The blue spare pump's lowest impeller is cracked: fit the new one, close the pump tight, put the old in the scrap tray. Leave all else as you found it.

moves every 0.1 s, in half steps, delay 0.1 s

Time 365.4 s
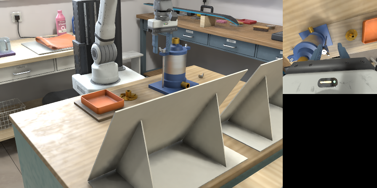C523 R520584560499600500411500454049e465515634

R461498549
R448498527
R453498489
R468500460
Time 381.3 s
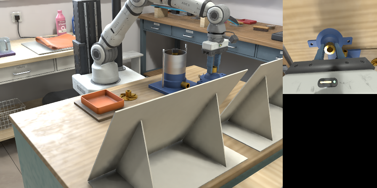C523 R573608559500600500423500436031e500535616

R500566500
R498544501
R498524501
R496512502
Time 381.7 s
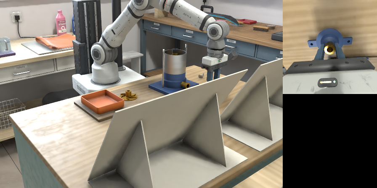C523 R573622558500600500423500436032e503538614

R498504501
hold
hold
R500494500
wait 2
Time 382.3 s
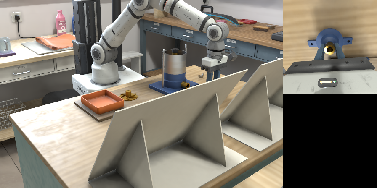C523 R573622558500600500423500436031e503538614

hold
R498500501500500500517
hold
hold
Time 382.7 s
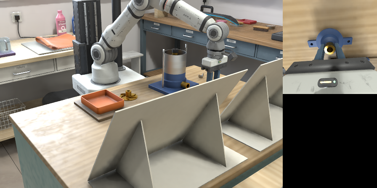C523 R573622558500600500423500436034e503538614

hold
hold
hold
R498492501500500500489
R498484501
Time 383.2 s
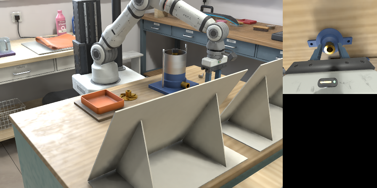C523 R573622558500600500423500436048e503538614

R498466501
R499450503
R488428508500498500500
R474414515500494500500
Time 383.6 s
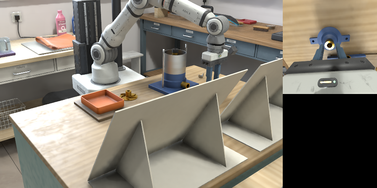C523 R572612559500600500424500436037e501535615

R455410521500490500500
R442416527500488500500
R433424532500488500500
R428428534500488500500
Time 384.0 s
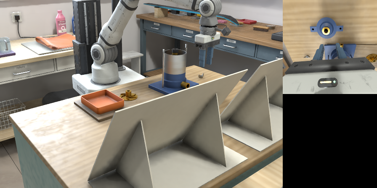C523 R561595564500600500429500430037e490526623

R425434538500486500500
R423438539500486500500
R419444539501486502500
R419452539501486502500
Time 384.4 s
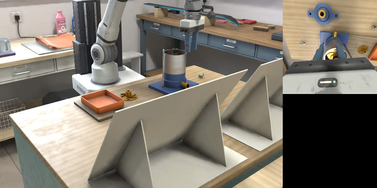C523 R548584571501600500435500424037e479519630

R433470532501486502500
R451486523500490500500
R475498512
R487500506501498502500
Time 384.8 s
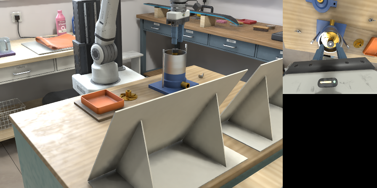C523 R535579577501600500441500419037e467514640

hold
hold
hold
R500522500
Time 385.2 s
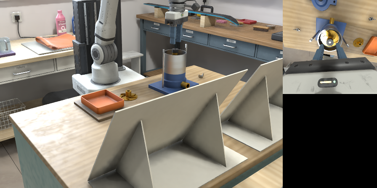C523 R534579577500600500442500419037e467514640

R500544500
R500550500
R500536500
R498520501
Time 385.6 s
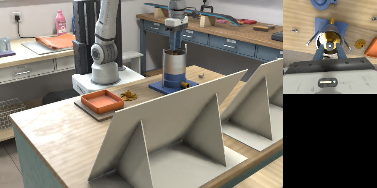C523 R534586577500600500442500419037e467514639

hold
hold
hold
R500498500499500498477
hold
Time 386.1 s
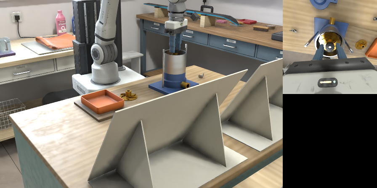C523 R534588577500600500442500419037e468514639

R500500500500500500500
hold
hold
hold
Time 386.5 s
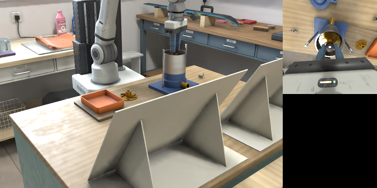C523 R534588577500600500442500419026e467514639

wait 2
R502500499500466500500
R502500499500434500500
R502500499500414500500
R502500499500418500500
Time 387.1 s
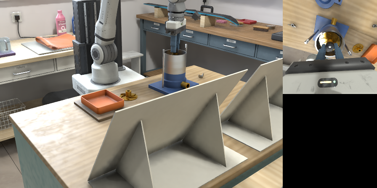C523 R534588577500600500467500406026e467514639

R502500499500446500500
hold
R503500501500496500500
hold
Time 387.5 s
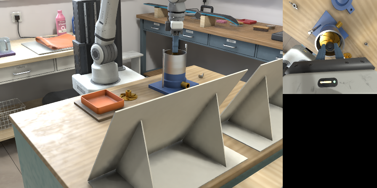C523 R534588577500600500497500400026e467514639

hold
R500500500
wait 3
R500500500500500500512
hold
hold
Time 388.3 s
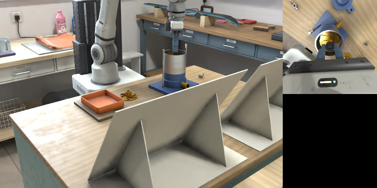C523 R534588577500600500498500400026e467514639

hold
R506500504
R521500512
R530498521
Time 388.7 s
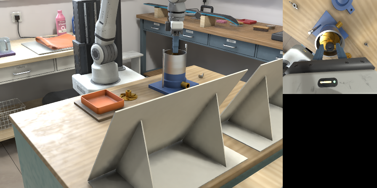C523 R535588577500600500497500400038e468514639

R527498529
R514498538
R497498546502500499500
R479498539
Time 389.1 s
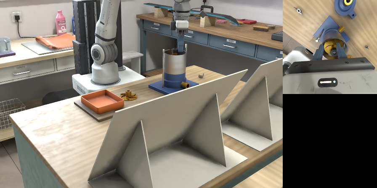C523 R540588581500600499498499400039e469514640

R466498523
R453500509
R450500497
R458500487
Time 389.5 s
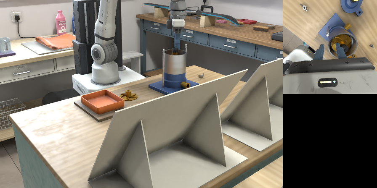C523 R536588587501600500498500400037e464513644

R470500474
R482500462
R499500456
R515500462
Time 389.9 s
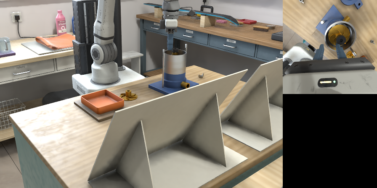C523 R529588583500600501498501400037e462512644

R533500476
R546500489
R548500504
R539500512
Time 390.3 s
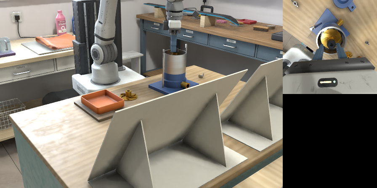C523 R534587578500600499497499400039e467514640

R529500524
R516500539
R499500545
R480500538
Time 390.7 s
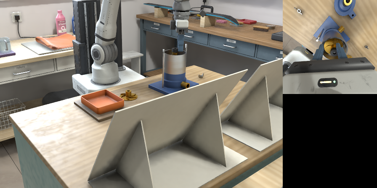C523 R540587581500600499498499400039e469514640

R466500523
R454500511
R448500498
R458500487
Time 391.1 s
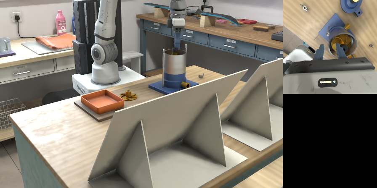C523 R535587587501600500498500400037e463512645

R468500475
R482500462
R499500456
R516500459
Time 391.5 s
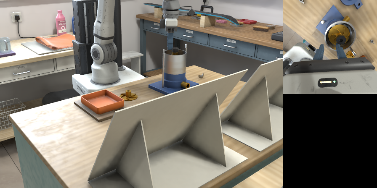C523 R529587583500600501498501400037e462512644

R532500465
R539502475
R522500490
hold
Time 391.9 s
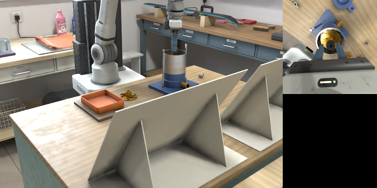C523 R534587577500600500497500400038e467514640

hold
R500500500
R500500500500500500476
hold
R500500500
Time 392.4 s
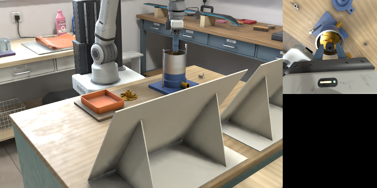C523 R534587577500600500498500400038e467514639

hold
hold
hold
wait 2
R500498500500456500500
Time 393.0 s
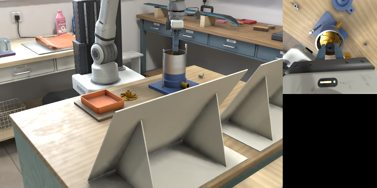C523 R534587577500600500498500400026e467514639

R500498500500410500500
R500496500500386500500
R500496500500386500500
R500496500500386500500
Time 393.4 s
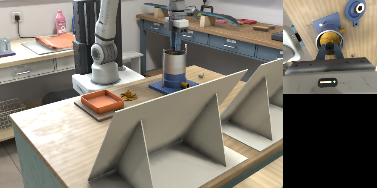C523 R534586577500600500554500416026e467514639

R500496500500392500500
R500498500500430500500
R498498501500470500500
R498500501
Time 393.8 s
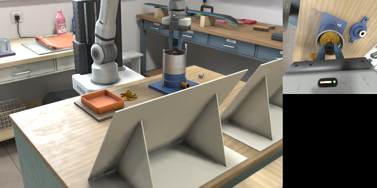C523 R534586577500600500592500461026e467514639

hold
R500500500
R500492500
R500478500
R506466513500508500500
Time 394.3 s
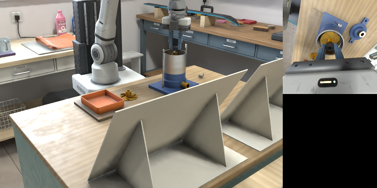C523 R534585577500600500593500462026e467514639

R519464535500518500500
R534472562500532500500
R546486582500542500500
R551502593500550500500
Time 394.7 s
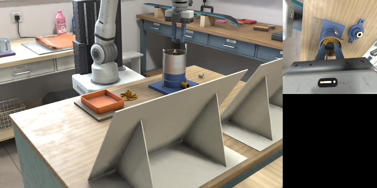C523 R539579585500600499585500448027e466513642

R553516597500550500500
R549530594502550499500
R547544589502548499500
R543560581502544499500
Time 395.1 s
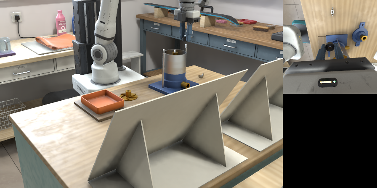C523 R549583604500600499563500422026e467513646

R539574572500538500500
R534584562500532500500
R529592551499528498500
R521600539501522497500
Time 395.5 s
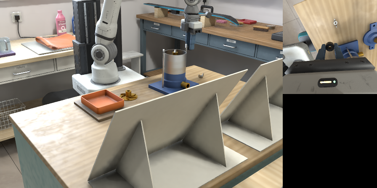C523 R557598618499600499541500409026e472514648

R514604529502516499500
R509604520500510500500
R506600513500506500500
R503584505
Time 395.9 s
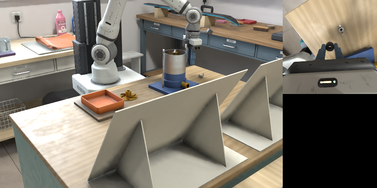C523 R560619624500600500531500405026e480516647

R500560500
R500538500
R498524501
R500514500
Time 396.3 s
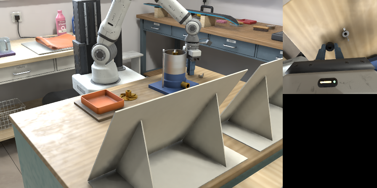C523 R560631624500600500530500405026e487519645

hold
hold
R500500500
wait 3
R500500500500500500512
hold
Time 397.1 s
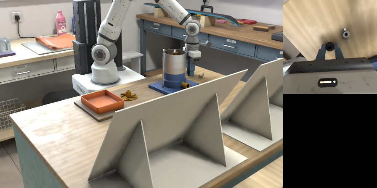C523 R560632624500600500530500405026e487519645

hold
hold
hold
hold
R500494500500500500540
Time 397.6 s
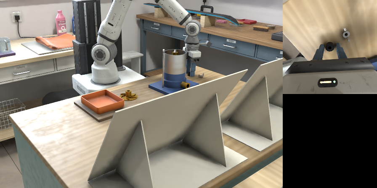C523 R560632624500600500530500405038e487519645

R500486500500500500540
R500474500500500500540
R500462500500500500540
R499442498500500500540
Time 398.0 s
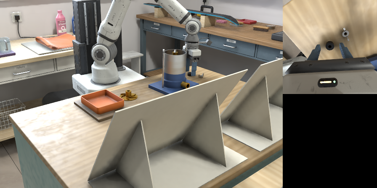C523 R560628624500600500530500405069e485518646

R498422496500500500536
R496402491
R492390484
R487386473
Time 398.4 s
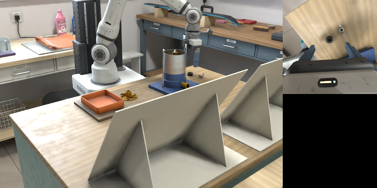C523 R559612623500600500531500405105e477515648

R480390463
R474398450
R466408438
R459424424
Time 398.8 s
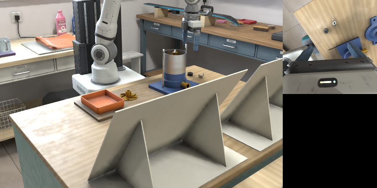C523 R556592616500600500531500405110e471513648

R453438414
R450456404
R447472401
R445494398
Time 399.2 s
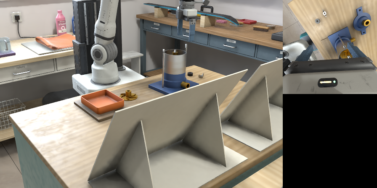C523 R547579600500600500531500405110e467513646

R447510401
R459520422
R473524448
R487520473
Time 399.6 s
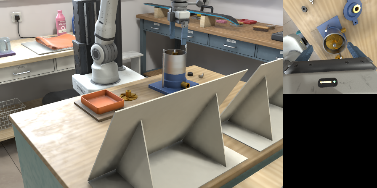C523 R536579581500600500530500405110e466513641

R494512487
R497504495
hold
hold
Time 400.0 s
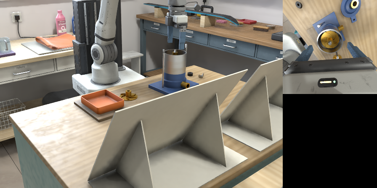C523 R534582577500600500530500405110e467514640

hold
R501520502
R498542501
R498566501
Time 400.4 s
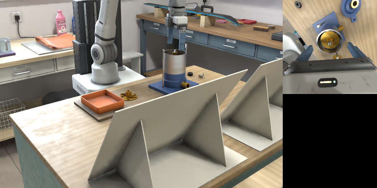C523 R534585577500600500530500405110e467514640

R500574500
R500578500
R500572500
R500554500
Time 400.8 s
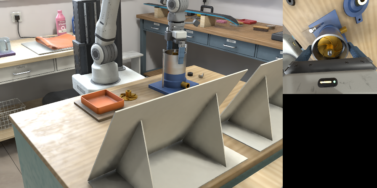C523 R534600577500600500530500405110e469514638

R500534500
R500518500
hold
hold
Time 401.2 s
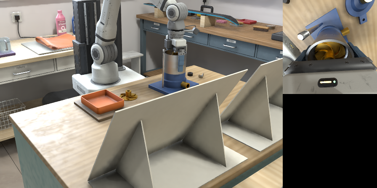C523 R534606577500600500530500405110e471515636

hold
R498498501500500500476
hold
hold
hold
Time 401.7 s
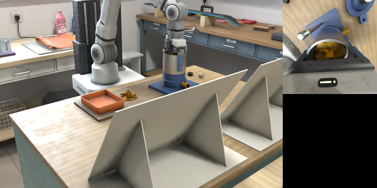C523 R534606577500600500530500405099e471515636

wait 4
R500490500
R500478500
R500460500
R500442500
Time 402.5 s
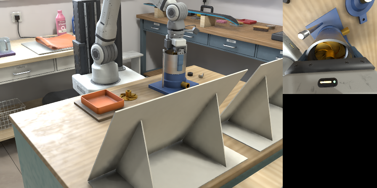C523 R534605577499600500530500405098e470515636

R500428500
R501414502
R501414502
R500418500
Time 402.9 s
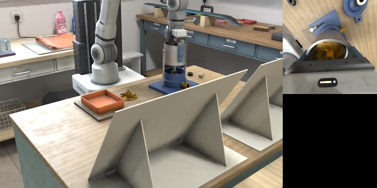C523 R534594577499600500530500405098e468514638

R500426500
R500426496
R504432476
R508448452
